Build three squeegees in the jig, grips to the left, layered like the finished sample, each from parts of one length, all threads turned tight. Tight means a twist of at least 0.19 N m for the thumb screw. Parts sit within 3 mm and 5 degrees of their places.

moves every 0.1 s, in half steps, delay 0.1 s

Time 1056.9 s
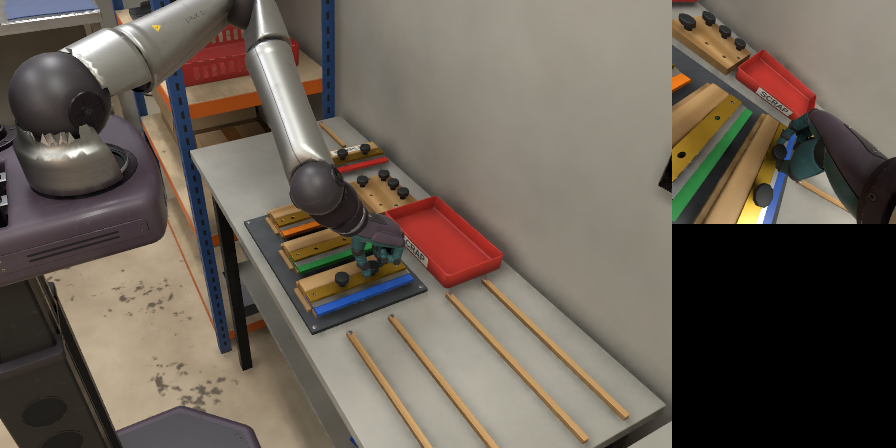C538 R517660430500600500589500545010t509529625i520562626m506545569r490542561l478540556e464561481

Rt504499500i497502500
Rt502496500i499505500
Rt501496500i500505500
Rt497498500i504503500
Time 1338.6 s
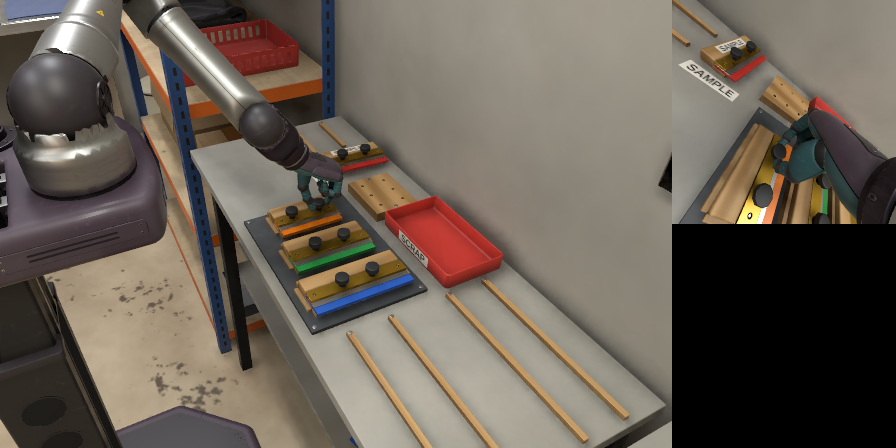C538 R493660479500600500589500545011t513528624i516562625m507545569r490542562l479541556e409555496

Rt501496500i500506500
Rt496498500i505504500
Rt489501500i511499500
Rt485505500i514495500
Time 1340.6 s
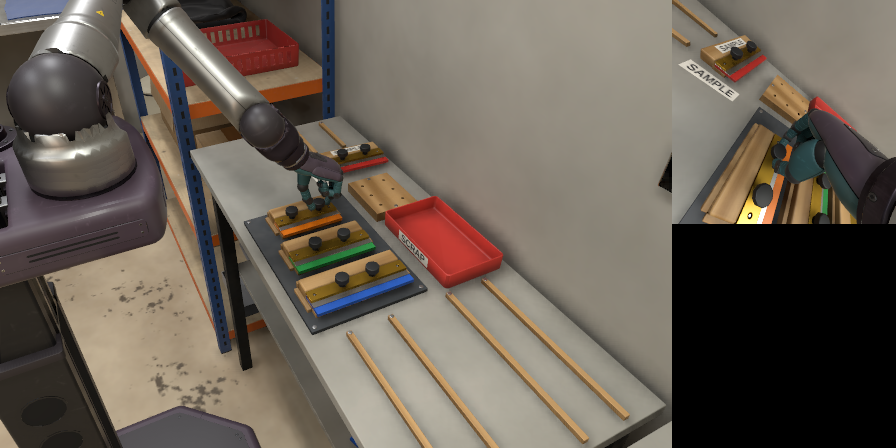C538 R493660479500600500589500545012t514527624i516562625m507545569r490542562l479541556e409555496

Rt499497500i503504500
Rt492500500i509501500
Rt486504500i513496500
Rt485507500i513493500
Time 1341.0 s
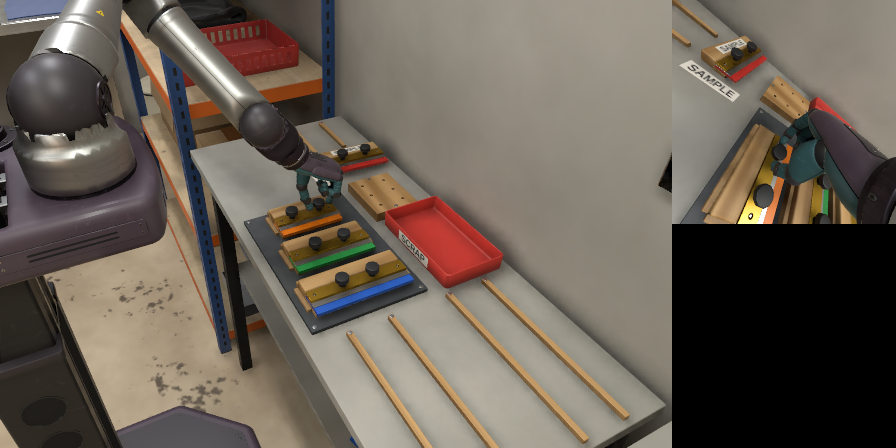C538 R493660480500600500589500545018t513523625i519567625m507545569r490542562l479541556e409555496

Rt492508499i507492499
Rt501510499i500491498
Rt508512498i494488497
Rt510512499i493488497
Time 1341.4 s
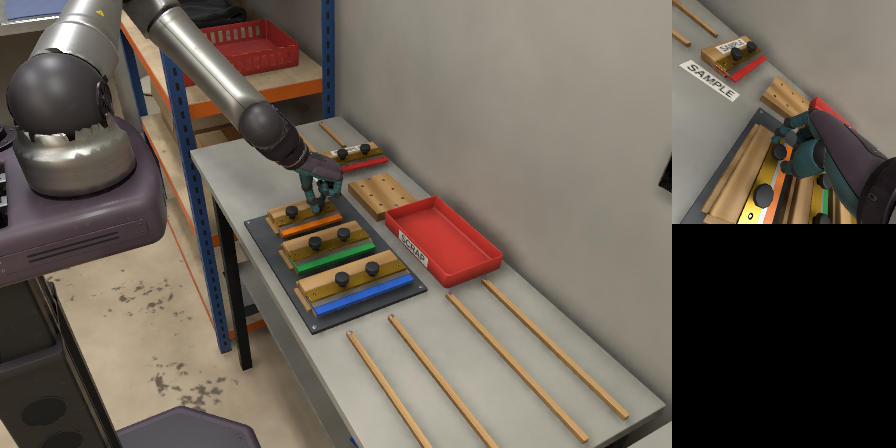C538 R493660479500600500589500545005t500532624i530559624m507545569r490542562l479541556e409555496

Rt510507500i494491498
Rt511507499
Ri494492496
Rt512507498
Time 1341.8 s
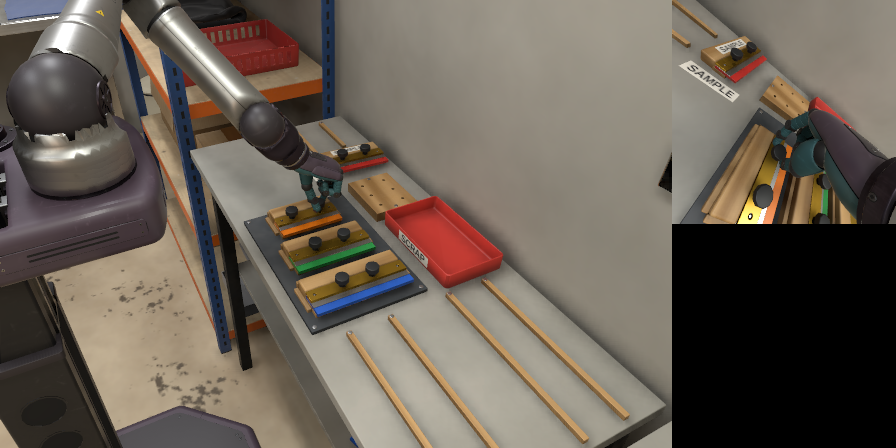C538 R493660479500600500589500545003t503533624i527558625m507545569r490542562l479541556e409555496

Rt512508497i494491495
Rt512510497i494490496
Rt512511497i494490496
Rt511512496
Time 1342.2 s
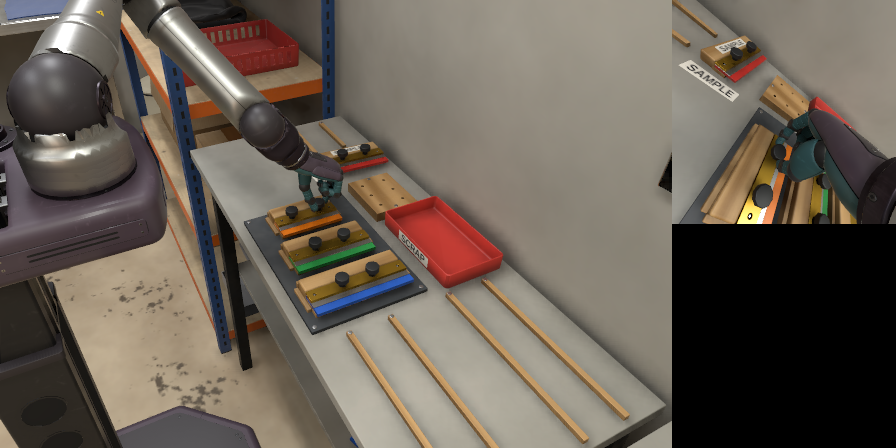C538 R493660479500600500589500545009t508529624i522561625m507545569r490542562l479541556e409555496

Ri498489496
Rt503498499i498503500
Rt502495500i499506500
Rt500496500i501506500
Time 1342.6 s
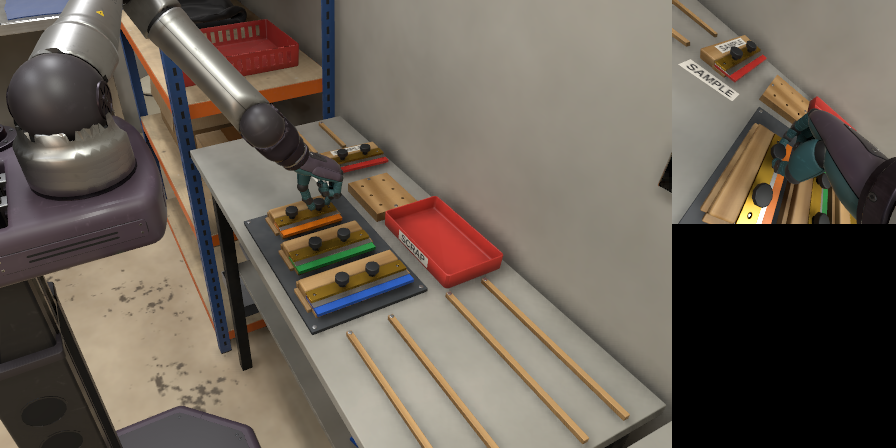C538 R493660479500600500589500545012t515527624i516562625m507545569r490542562l479541556e409555496

Rt495498500i506503500
Rt488502500i511498500
Rt485506500i514494500
Rt489508500i510492500
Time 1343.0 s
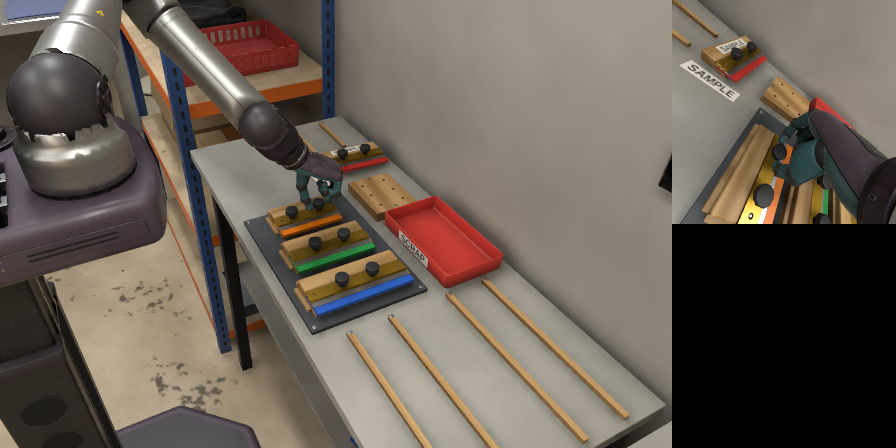C538 R492660480500600500589500545018t510524624i521567625m507545569r490542562l479541556e408555496

Rt497509500i503491499
Rt506512499i496489498
Rt510513498i493487496
Rt510508499i494491497
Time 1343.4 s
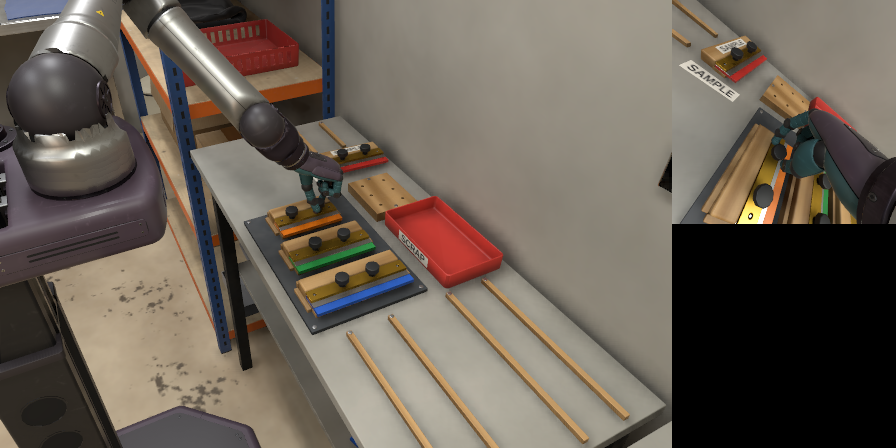C538 R493660479500600500589500545003t502533624i530558624m507545569r490542562l479541556e409555496

Rt510507499
Rt511507499i494492497
Rt511507498i494492496
Rt512508498i493491496
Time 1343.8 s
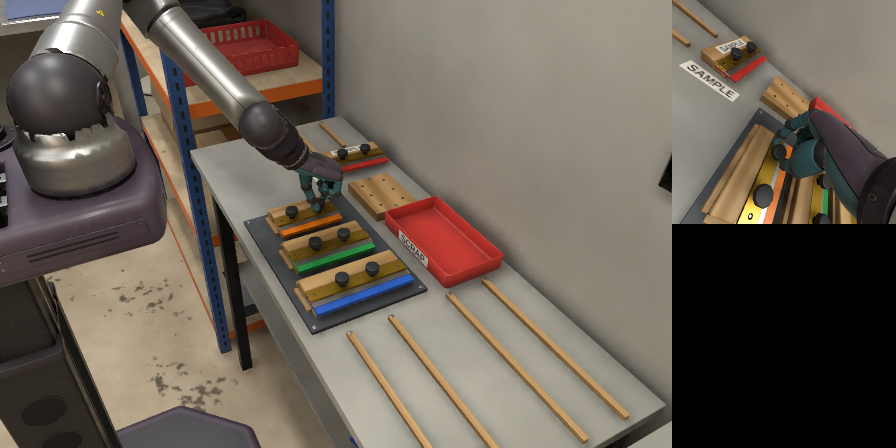C538 R493660479500600500589500545004t504532624i528558625m507545569r490542562l479541556e409555496

Rt512509497i493491496
Rt512511497i494490496
Ri496489496
Rt509513496i498489496
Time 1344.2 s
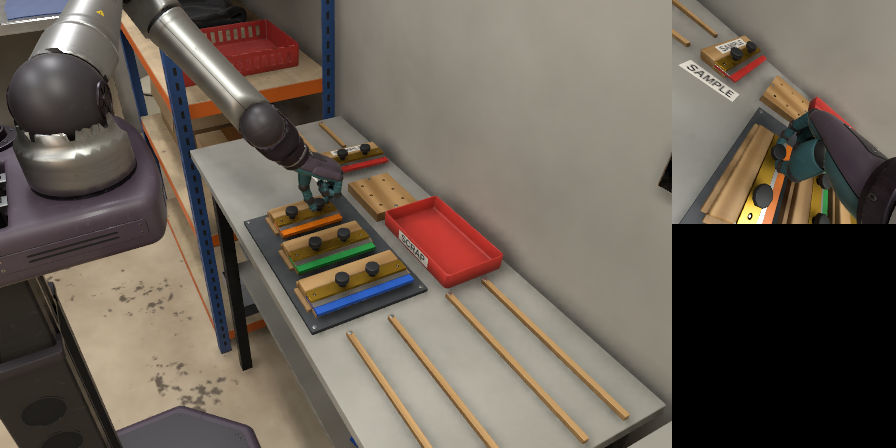C538 R493660479500600500589500545010t510528625i520561625m507545569r490542562l479541556e409555496

Rt503499499i497502500
Rt502496499i498505500
Rt501496500i499506500
Rt498497500i504504500
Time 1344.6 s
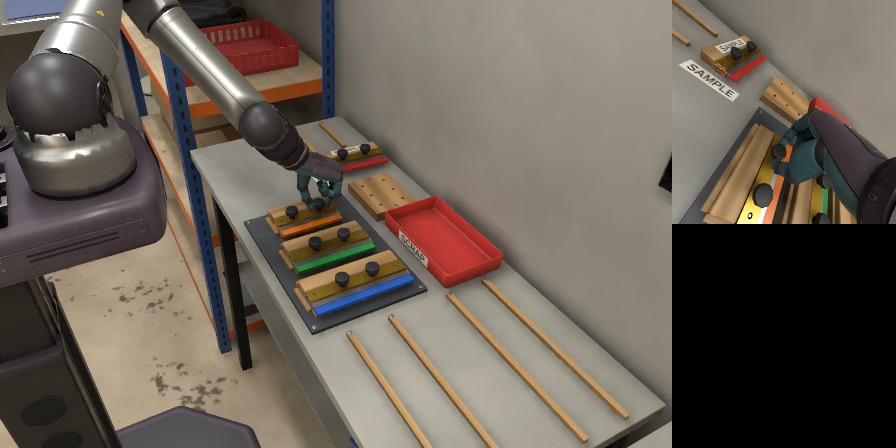C538 R493660479500600500589500545014t514526624i515564625m507545569r490542562l479541556e409555496

Rt491501500i510500500
Rt486505500i514495500
Rt486507500i513493500
Rt494508500i506492499
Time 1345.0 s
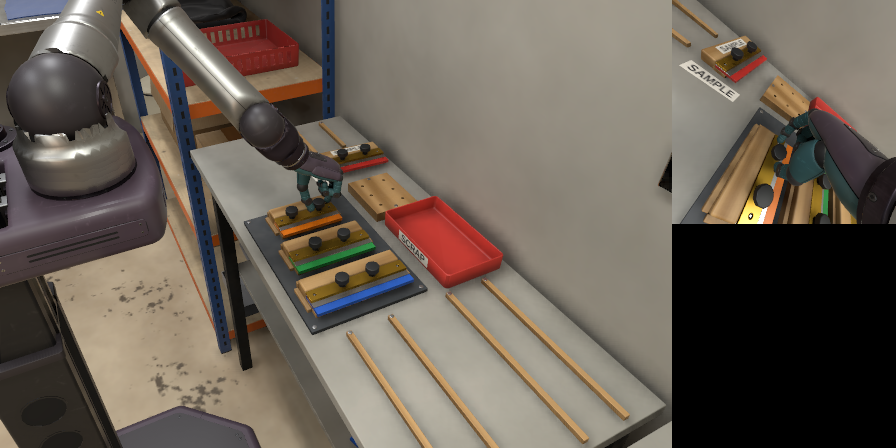C538 R493660479500600500589500545016t507525624i525566625m507545569r490542562l479541556e409555496

Rt502511499i498490498
Rt509513499i493487497
Rt511509499i493490497
hold
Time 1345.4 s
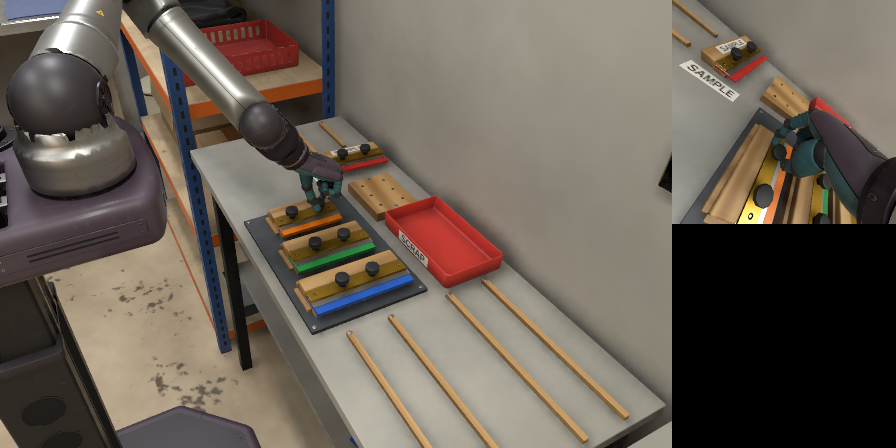C538 R493660479500600500589500545002t502534624i529557624m507545569r490542562l479541556e409555496

Rt510506499
Rt510507498i494492496
Rt512508498i494492496
Rt512509497i493491496
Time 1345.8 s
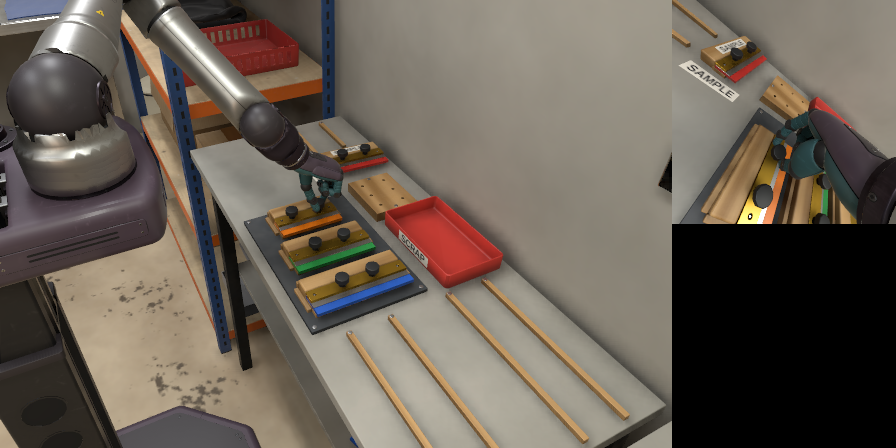C538 R493660479500600500589500545005t504532624i527558625m507545569r490542562l479541556e409555496

Rt512510497i494490496
Rt511511496i495490496
R499500498t510513496i497489496
Rt505500500i497501500
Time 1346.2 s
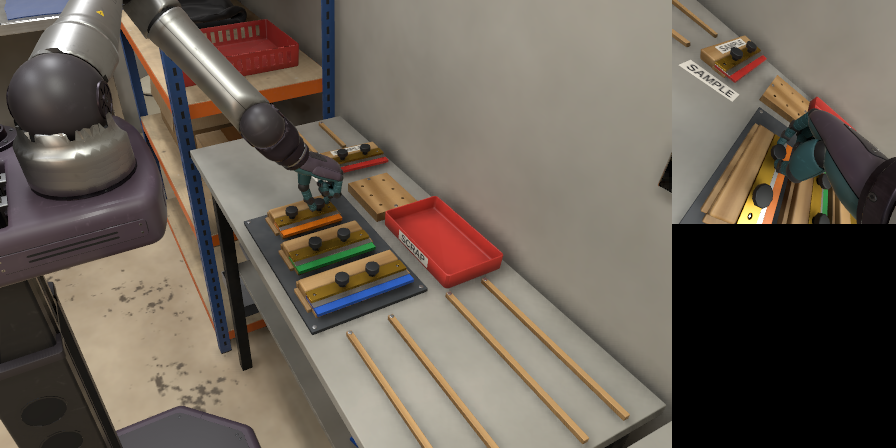C538 R493660479500600500589500545010t511528624i519561625m507545569r490542562l479541556e409555496

Rt503498500i498504500
Rt502496500i499506500
Rt499497500i501504500
Rt493499500i507502500
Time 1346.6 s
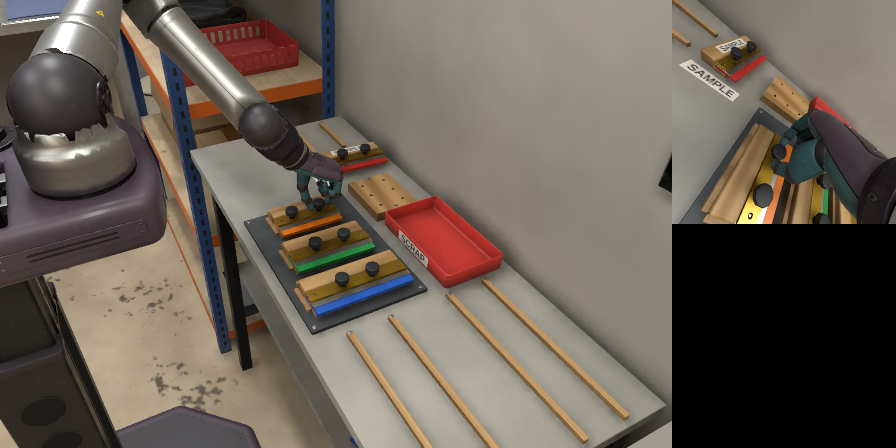C538 R493661479500600500589500545015t515525624i516565625m507545569r490542562l479541556e409555496

Rt487503500i512497500
Rt485507500i514494500
Rt490508500i509492500
Rt499510499i501491499
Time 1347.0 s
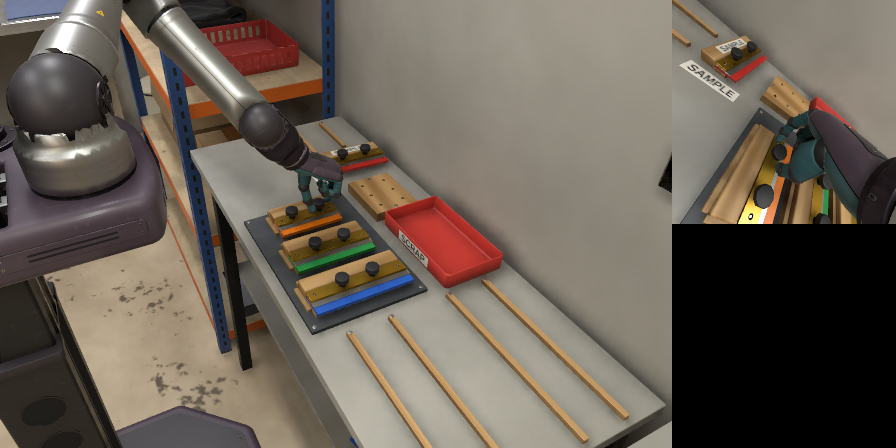C538 R493661480500600500589500545014t503526625i527565625m507545569r490542562l479541556e409555496

Rt507512498i495488497
Rt510513498i493487496
Rt511507500i495491497
Rt510506500i494492497
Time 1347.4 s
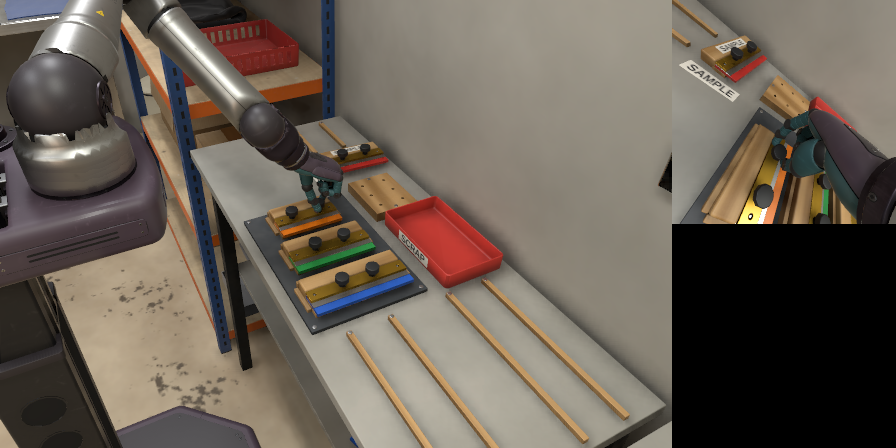C538 R493661479500600500589500545001t502535624i529557625m507545569r490542562l479541556e409555496

Rt511506499
Rt511507498i493492496
Rt512508497i494491496
Rt513509497i494491496
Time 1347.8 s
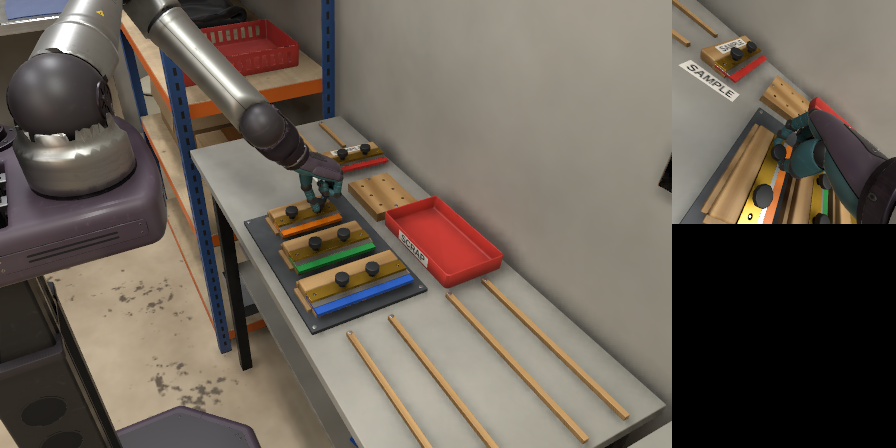C538 R493660479500600500589500545005t505532624i526559625m507545569r490542562l479541556e409555496

Ri495490496
Rt511512497i495489496
Ri497489496
Rt504499500i497502500
